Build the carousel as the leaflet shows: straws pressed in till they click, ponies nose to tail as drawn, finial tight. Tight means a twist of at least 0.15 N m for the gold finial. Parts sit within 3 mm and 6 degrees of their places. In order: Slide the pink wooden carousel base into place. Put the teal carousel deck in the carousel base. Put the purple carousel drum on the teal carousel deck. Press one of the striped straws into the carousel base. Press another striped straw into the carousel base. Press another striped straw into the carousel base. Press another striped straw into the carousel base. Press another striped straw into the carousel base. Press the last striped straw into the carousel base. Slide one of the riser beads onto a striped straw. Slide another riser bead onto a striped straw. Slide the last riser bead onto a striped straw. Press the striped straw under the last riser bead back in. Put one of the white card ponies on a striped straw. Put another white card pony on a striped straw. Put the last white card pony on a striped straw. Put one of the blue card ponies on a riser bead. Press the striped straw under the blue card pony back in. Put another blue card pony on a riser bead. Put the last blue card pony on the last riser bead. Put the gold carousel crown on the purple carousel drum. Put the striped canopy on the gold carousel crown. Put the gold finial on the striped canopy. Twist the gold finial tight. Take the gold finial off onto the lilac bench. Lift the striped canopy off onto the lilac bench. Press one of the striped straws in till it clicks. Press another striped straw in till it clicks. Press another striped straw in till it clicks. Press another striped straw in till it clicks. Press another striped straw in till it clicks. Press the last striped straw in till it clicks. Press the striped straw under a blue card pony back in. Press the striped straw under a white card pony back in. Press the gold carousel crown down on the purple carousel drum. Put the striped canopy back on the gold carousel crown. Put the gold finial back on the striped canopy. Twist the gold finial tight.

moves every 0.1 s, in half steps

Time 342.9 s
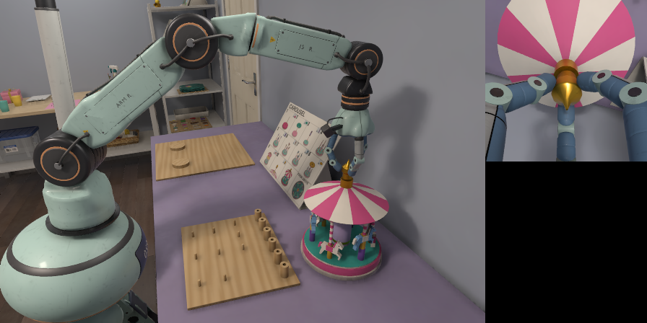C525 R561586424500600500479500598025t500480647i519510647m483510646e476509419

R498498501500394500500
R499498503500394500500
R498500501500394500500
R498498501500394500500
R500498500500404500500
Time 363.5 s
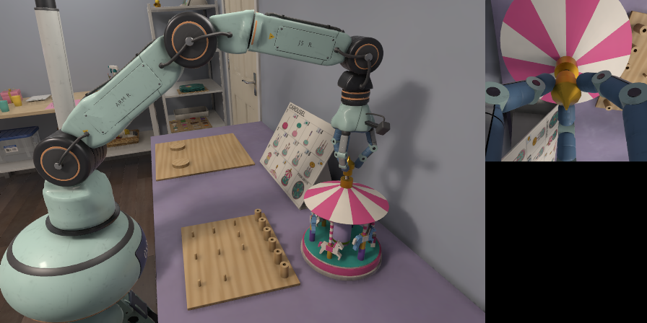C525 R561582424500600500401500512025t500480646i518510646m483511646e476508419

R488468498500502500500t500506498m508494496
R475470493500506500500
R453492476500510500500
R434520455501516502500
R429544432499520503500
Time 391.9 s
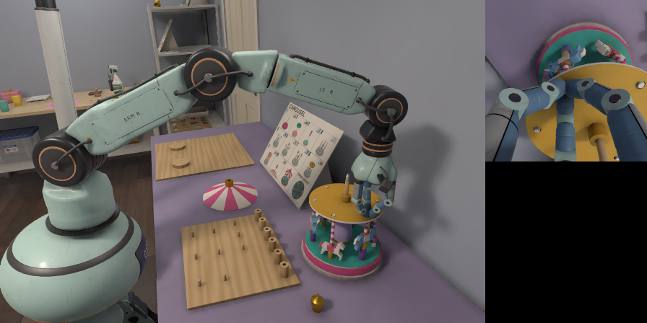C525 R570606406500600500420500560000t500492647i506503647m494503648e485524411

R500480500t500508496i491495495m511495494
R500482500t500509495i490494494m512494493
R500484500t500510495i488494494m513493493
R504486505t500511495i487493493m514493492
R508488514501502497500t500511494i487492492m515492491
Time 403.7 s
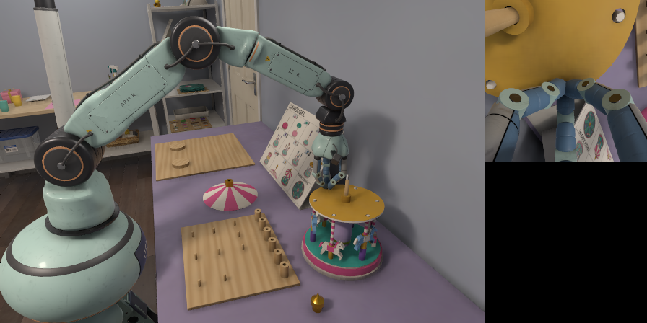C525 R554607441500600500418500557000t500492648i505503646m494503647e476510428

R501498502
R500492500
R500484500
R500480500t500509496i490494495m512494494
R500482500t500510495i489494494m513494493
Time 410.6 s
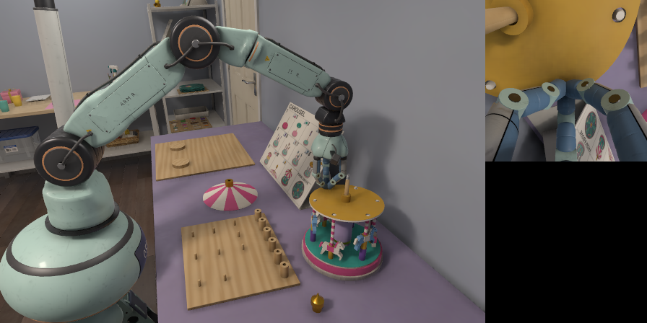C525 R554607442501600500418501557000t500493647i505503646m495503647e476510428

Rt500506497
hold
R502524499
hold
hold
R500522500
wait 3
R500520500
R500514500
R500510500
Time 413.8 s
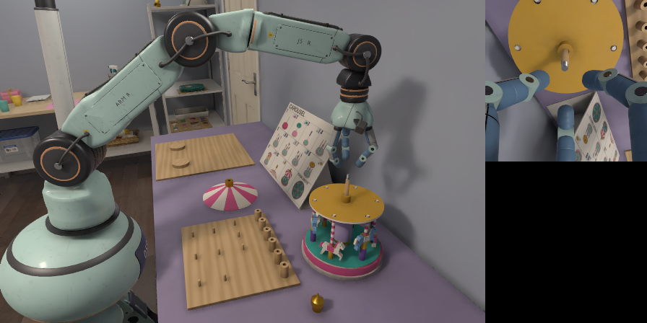C525 R562582426501600501419500559037t500473647i523513647m477513647e475508420

R502500480t500501500m501500500
R500502496
Ri500499500
hold
R500502500
R500510500
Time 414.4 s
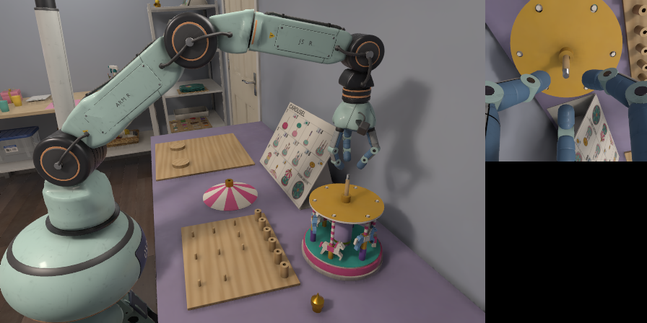C525 R562582424500600500419500559036t500474647i523513647m477513647e476508419

R500520500
R499538503
R499552503
R500560500
R500560500
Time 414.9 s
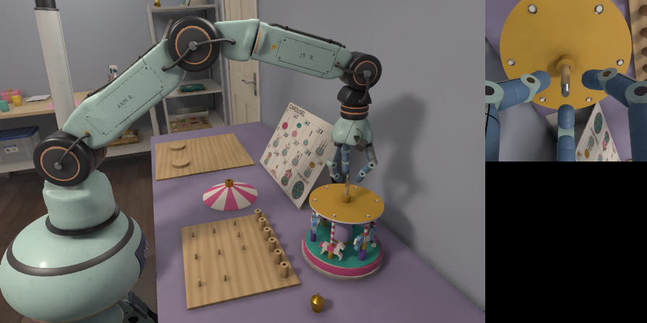C525 R562593424500600500419500559036t500474647i523513647m477513647e477511419

R500560500
R500556500
R500544500
R500528500
hold
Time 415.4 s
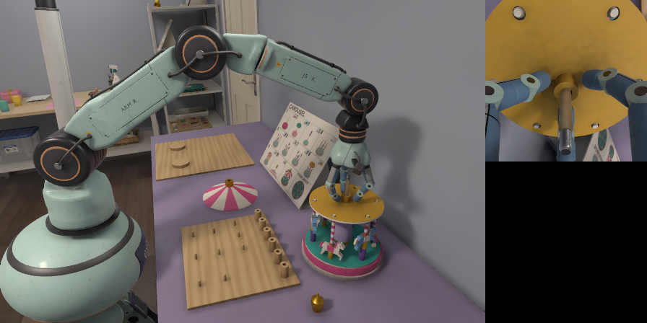C525 R562606424500600500419500559036t500474647i523513647m477513647e480514419

hold
R500500500
hold
Rt500505500i495498500m504498500
hold
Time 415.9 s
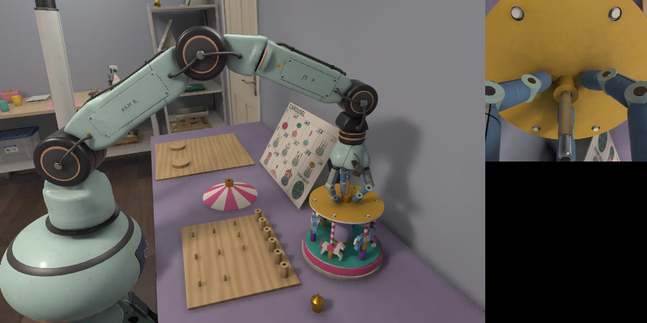C525 R562606424500600500419500559032t500476647i521512647m479512647e480515419

Rt500505500i495497500m504497500
Rt500505500i495497500m504497500
Rt500505500i495497500m504497500
Rt500505500i495497500m505498500
Rt500500499i499499500m505498500
Rt500502499i497498498m502499499
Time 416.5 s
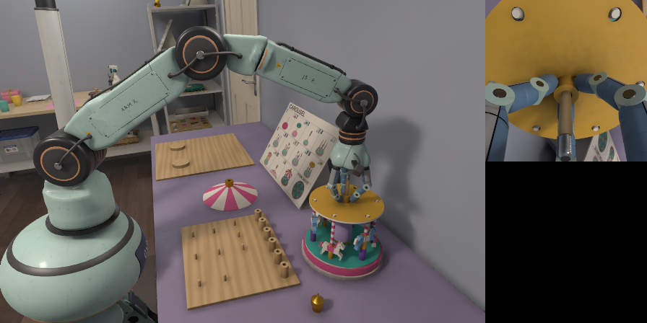C525 R562606424500600500419500559021t500482647i516509648m484509647e480514419

hold
Rm500500499
hold
Rm501499499
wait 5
R502500499500498500500
hold
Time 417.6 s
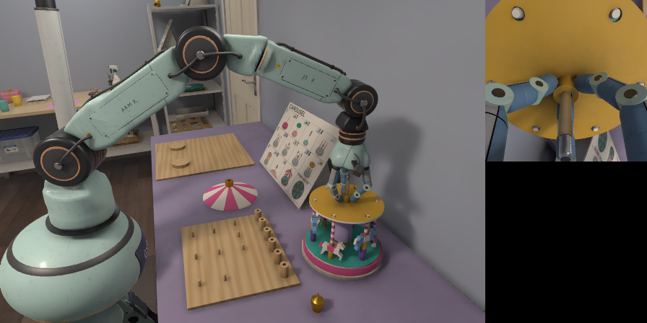C525 R562606424500600500419500558020t500482647i515509647m484509646e480515419

hold
hold
R500500500500498500500
R500500500500496500500
R500500500500496500500
R500500500500496500500
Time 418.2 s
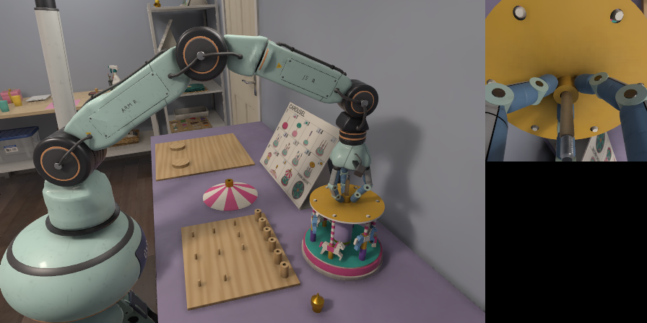C525 R562606424500600500417500556020t500482647i515509647m483509646e480515419

hold
hold
R500500500501498502500
R500500500501496502500
R500500500500496500500
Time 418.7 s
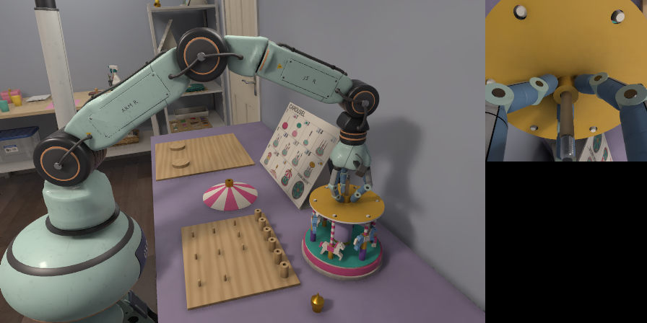C525 R562606424499600500416499554020t500482647i515509647m483509646e480515419

R501500502499496498500
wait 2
R500500500i499498500m502500500
Rt500501500i500499500m501500500
Rt500499500i501501500m499501500
Rt500496500i503502500m497502500
Rt500494500i504503500m495503500
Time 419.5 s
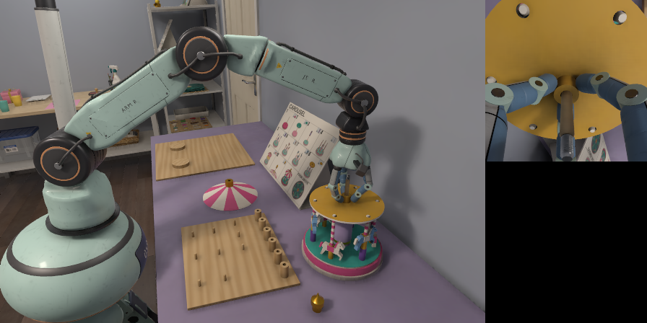C525 R562606424500600500415500553023t500481647i517510647m483509647e480515419

Rt500491500i508504500m493504500
hold
hold
hold
hold
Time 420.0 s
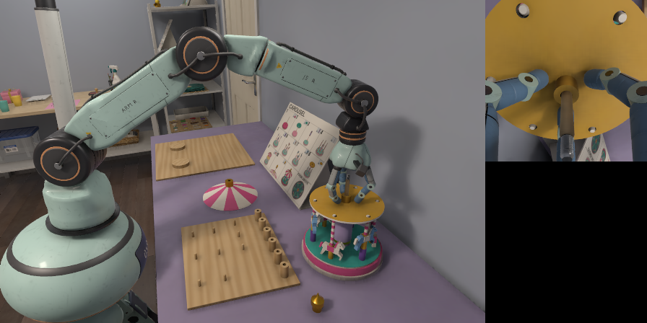C525 R562606424500600500415500553040t500472647i524514647m476513647e480515419

R500496500m500501500
R500484500i500500499
R500468500
R500444500
R500424500
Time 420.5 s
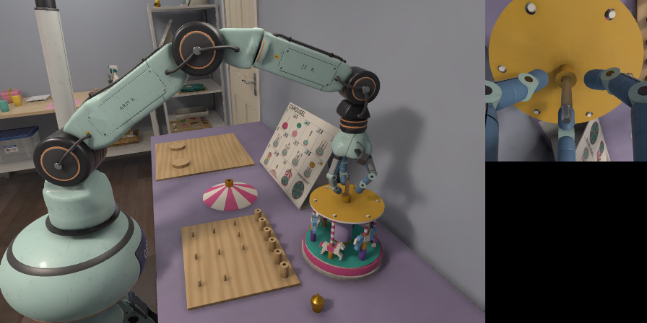C525 R562597424500600500415500553040t500472647i524514646m476514647e479512419

R500420500
R498428505
R487448527
R472472553
R450498579
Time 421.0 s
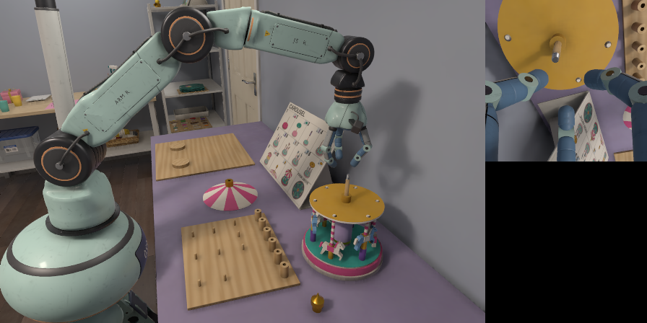C525 R558583432500600500415500553040t500472647i524514646m476514647e474506422

R434516598
R426530604
R420540602501502502500
R416548597
R417552592
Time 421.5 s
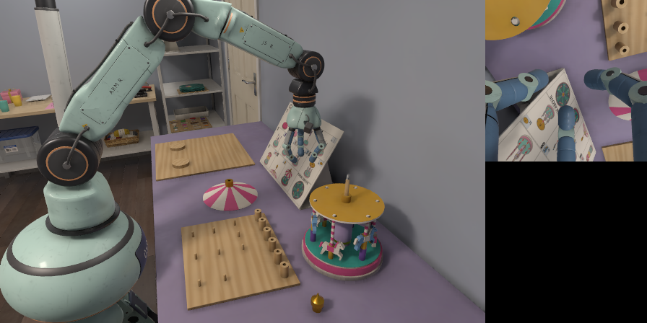C525 R539592456500600500415500553040t500472647i524514646m476514647e462496432

R413554589
R412556586
R412556581
R408560581501502502500
R407558579
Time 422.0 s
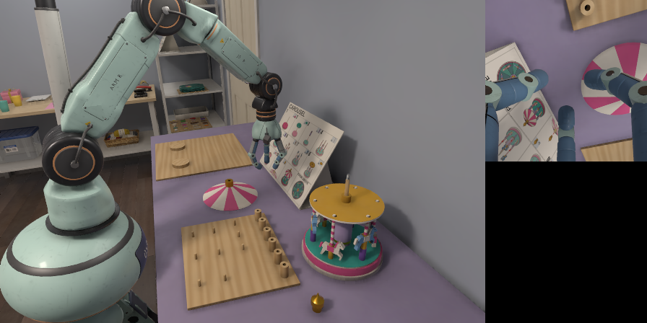C525 R512609481500600500416500554040t500472647i524514646m476514647e455493443

R404558578
R402556577
R403552574
R409546569
R423538560
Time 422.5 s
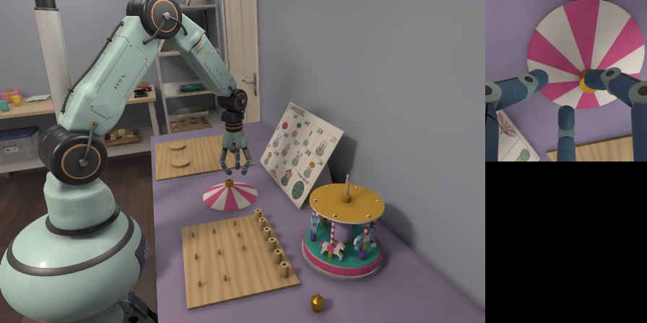C525 R487623501500600500416500554040t500472647i524514646m476514647e449496456

R446528542
R467520526
R486510512500502500500
hold
hold
hold
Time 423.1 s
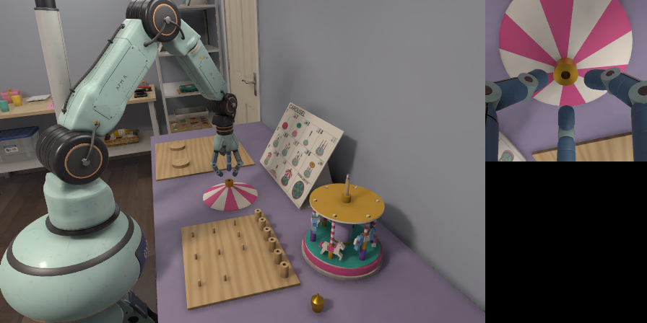C525 R481626506500600500416500555040t500472647i524514646m476514647e447497461

hold
R500508500
R500520500502500499500
R500534500
R500542500
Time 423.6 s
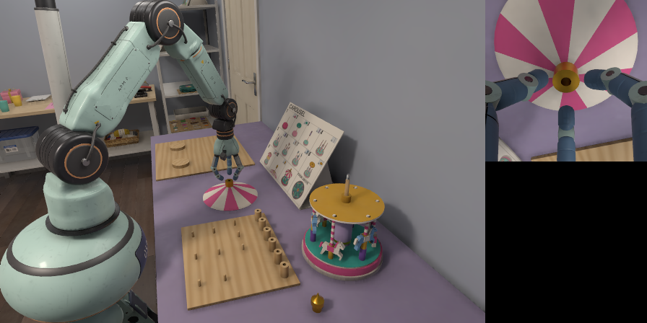C525 R481631506500600500416500555040t500472647i524514646m476514647e448499463

R500538500
R500526500
R500512500
hold
hold
Rt500506500i496498500m504497500
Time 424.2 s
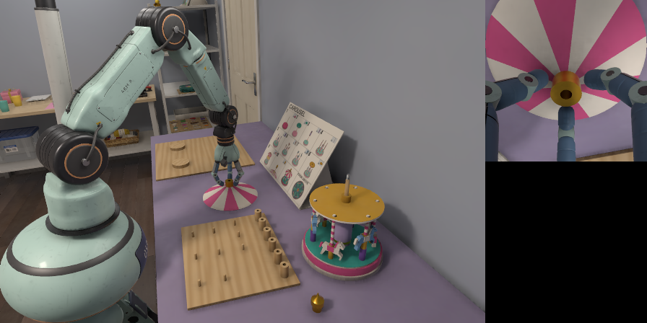C525 R481636506500600500416500555040t500472647i524514646m476514647e450503465

hold
Rt500506500i496498500m504497500
Rt500506500i496497500m505497500
Rt500506500m505498500
Rt500506500i496497500m505498500
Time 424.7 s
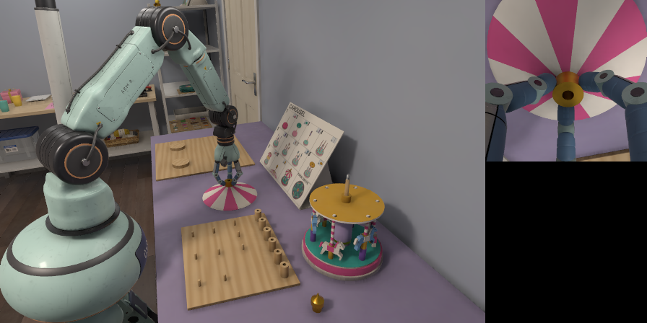C525 R481636506500600500416500555026t500481647i519511647m482511647e450503465

Rt500502499i499499500m502499499
Rt500504497i494496497m506496497
R500498500t500505497
R500486500
R502472499
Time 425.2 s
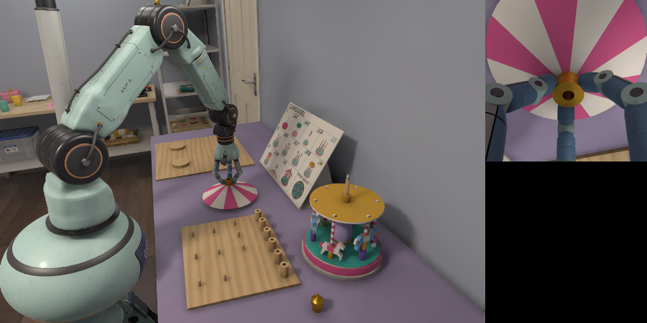C525 R481634506500600500416500555024t500481647i519511646m483510647e450502465

R510464494501498502500i495497498
R524460484
R545450469
R565438454498498501500
R577426440498496501500
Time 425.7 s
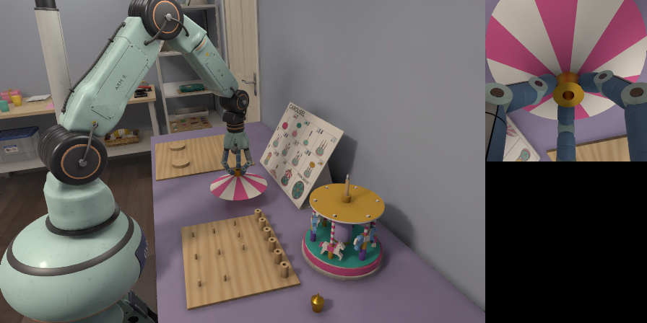C525 R492620498499600500415499553024t500482647i519511646m483510647e450496456

R583420434498496501500
R582418430498496501500
R581416428498494501500
R580416426
R578418425500496500500
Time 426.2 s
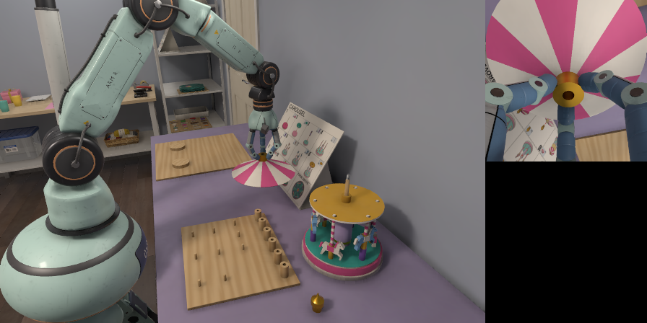C525 R514597479498600500413498550024t500482647i519511646m483510647e451490442

R579418423500494500500
R578422421498494501500
R579424418498496501500
R578430416499496498500
R579434412499494498500
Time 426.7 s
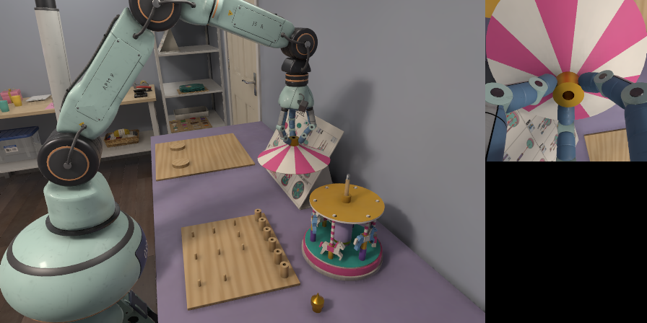C525 R536577456498600500411498545024t500482647i519511646m483510647e456491432

R579442407
R579456403499496498500
R582472400499496498500
R574496405499496498500
R564516413
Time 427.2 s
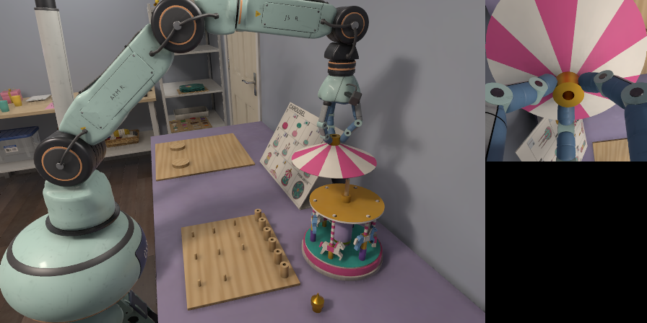C525 R555569433499600500409499542024t500482647i519511646m483510647e469501423

R547518440499498498500
R529512466
R514504486
R503502497499500498500
hold
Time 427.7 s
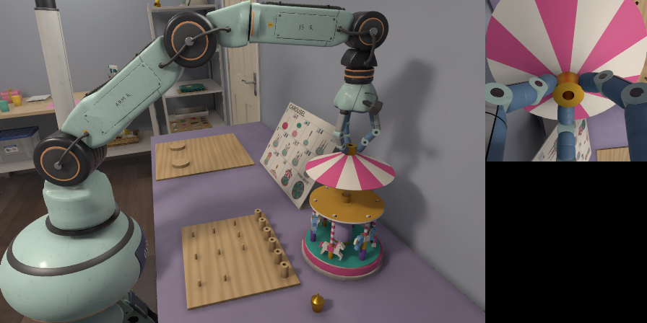C525 R562572424500600500409500541024t500482647i519511646m483510647e476508419

hold
R501508502
R503516501503500501500
R502524499t500504498i494497497
R502530499
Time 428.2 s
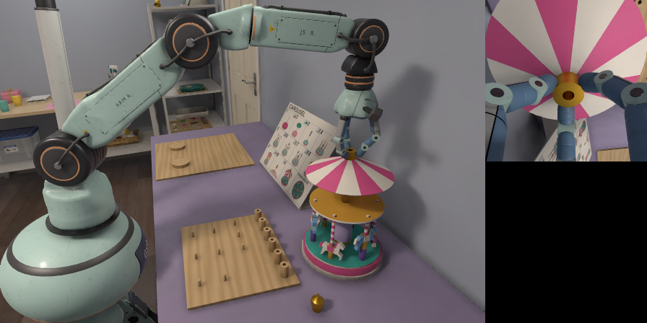C525 R562575424499600501409499541024t500481646i519511646m483510647e476509419

R500530500
R500530500500498500500
R500534500
R500540500
R500548500
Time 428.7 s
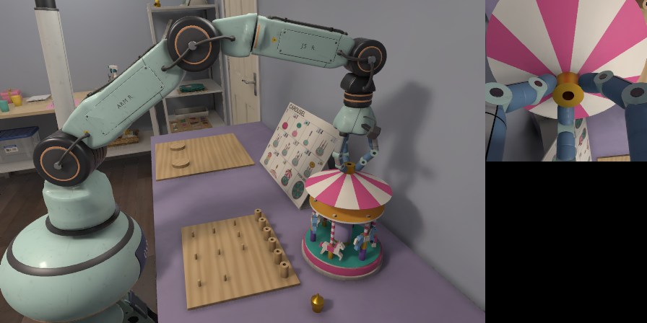C525 R562585424499600501408499540024t500481646i518511646m482510647e477510419

R498552501
R500544500
R500532500
R500518500
hold
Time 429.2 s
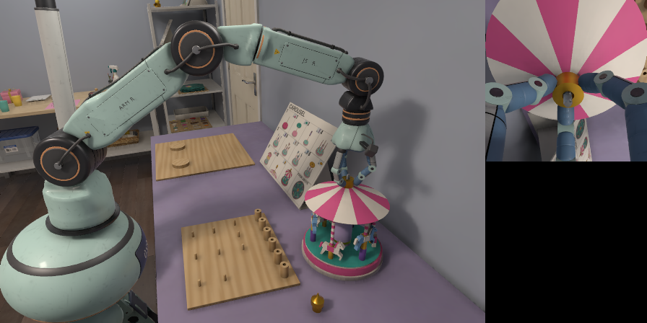C525 R562594424499600501408499540024t500481646i518511646m483510647e478512419

hold
R500502500t500503499i496497499m505498498
Rt500501500i499499500m502499500
Rt500499500i501501500m499501500
Rt500497500i503502500m497502500
Rt500495500i504503500m495503500
Rt500492500i506504500m494504500
Ri503501500
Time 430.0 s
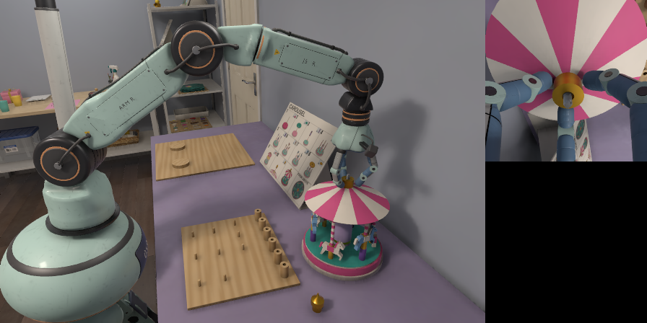C525 R562594424499600501408499540037t500474647i524514646m477513647e478512419

hold
R500496500
R500484500
R500470500
R497458497500502500500
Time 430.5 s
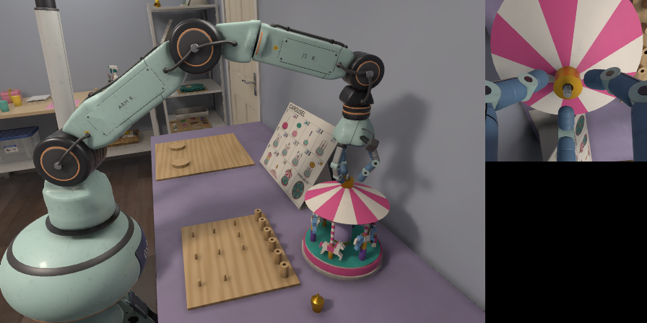C525 R562590424499600501409499540040t500472647i524514646m475514647e478511419

R493452492501506502500
R477462470501516502500
R461482447498528501500
R450506419498542501500
R446526399498554501500
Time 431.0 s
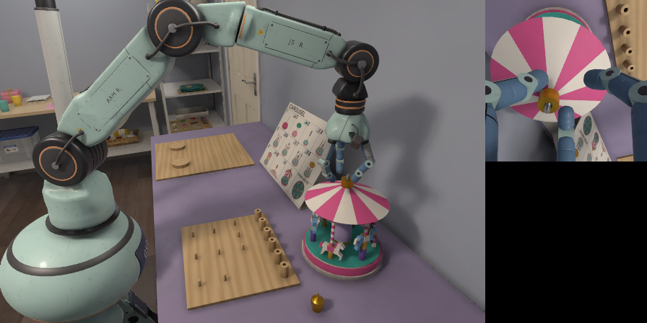C525 R553585410499600501422499563040t500472647i524514646m475514647e471502414

R451548395498560501500
R456568397498564501500
R460588408498566501500
R464600422498564501500
R465608441498560501500
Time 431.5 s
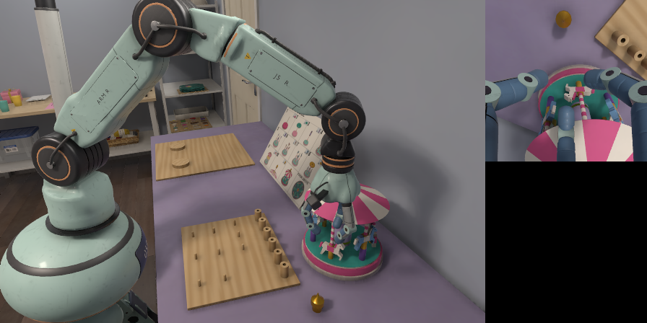C525 R542607385499600501471499596040t500472647i524514646m475514647e469501403

R466614453497556499500
R471604466497546499500
R478588477497536499500
R487564484499524498500
R494540491500512500500
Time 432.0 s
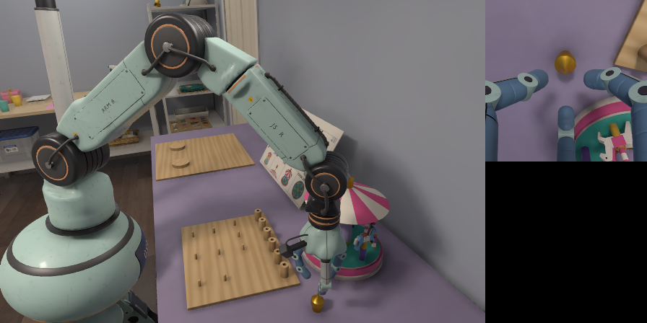C525 R536630378500600500505500600040t500472647i524514646m475514647e474509397

R497520497
hold
R500500500499500498500
hold
hold
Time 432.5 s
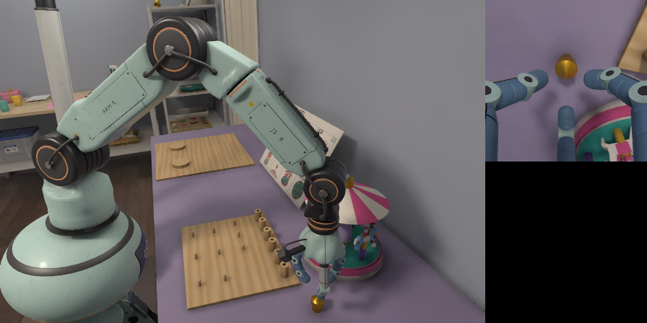C525 R536632378500600500506500600040t500472647i524514646m475514647e475510397

R500512500
R500526500
R502544499
R503556501
R501552502
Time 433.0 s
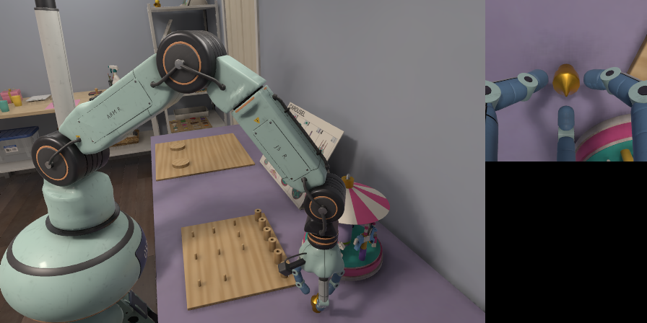C525 R536642378500600500506500600040t500472647i524514646m475514647e479516396

R500534500
R500516500
hold
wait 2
Rt500505500i496498500m505497500
hold
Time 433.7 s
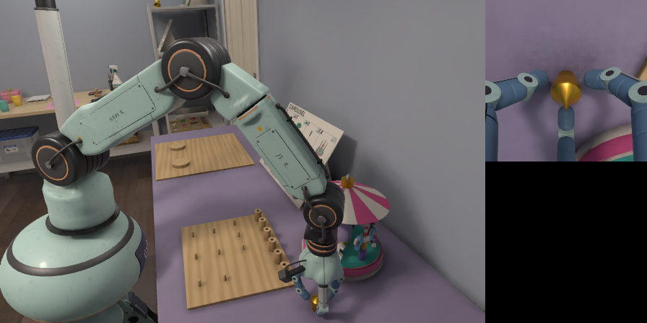C525 R536645378500600500506500600039t500473647i524514646m476514647e480519395

Rt500505500
Rt500505500i496498500m505497500
Rt500505500m505497500
Rt500505500i496498500m505497500
Rt500501500i499499500m502499499
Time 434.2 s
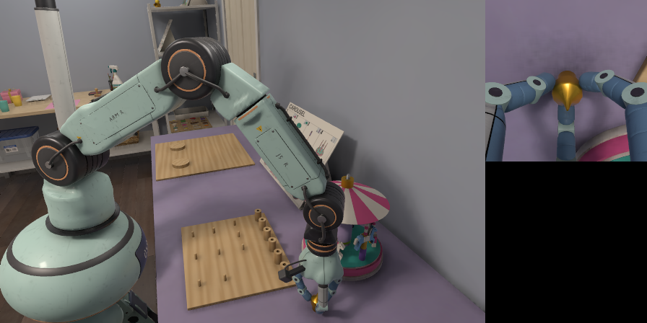C525 R536645378500600500506500600027t500480647i519512647m482510648e480518395

Rt500504498i495496498m506496497
Rt500507497i491494496m509495495
Ri491495496
hold
Rt500506497
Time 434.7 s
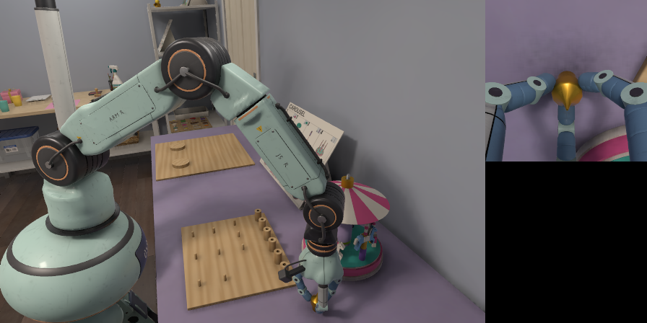C525 R536645378500600500506500600025t500480647i519511646m483510647e480518395

R500492500
R500480500
R503458501500496500500
R504434505500486500500
R509410511500472500500
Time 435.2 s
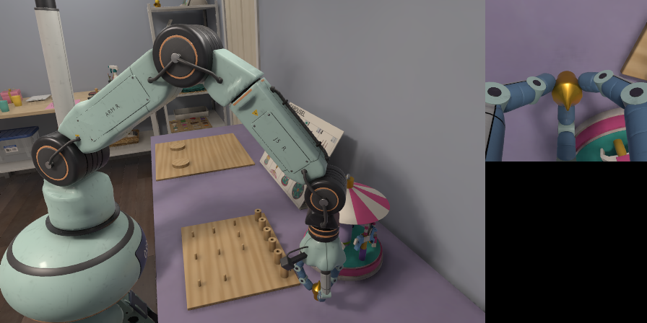C525 R537634378500600500499500600025t500480646i519511646m483510647e477513396

R517392521500460500500
R525382531500450500500
R532382537500442500500
R537388543501438502500
R543394552501434502500
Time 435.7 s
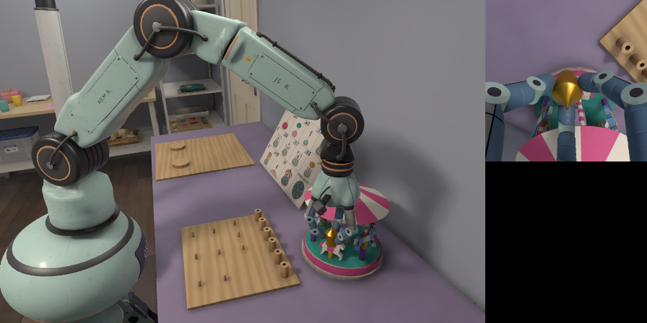C525 R545603388500600500450500586025t500480646i518511646m484510646e469501403

R547402563500432500500m507495497
R551412572500432500500
R552422585500434500500
R548436597500438500500
R540452598501444502500
